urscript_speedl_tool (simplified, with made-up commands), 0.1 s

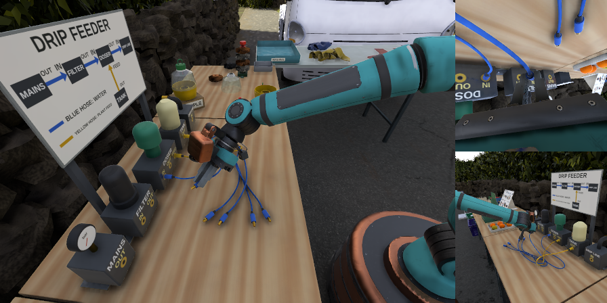R -97 442 400, -59 66 -47, 62 0 -78, 13. Camera 1308, -2 64 77, 100 4 0

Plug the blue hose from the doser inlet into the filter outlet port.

speedl(in_tool([-0.050, 0.020, 0.065, 0.55, 0.00, 0.42]), a=5)
rq_move(255)
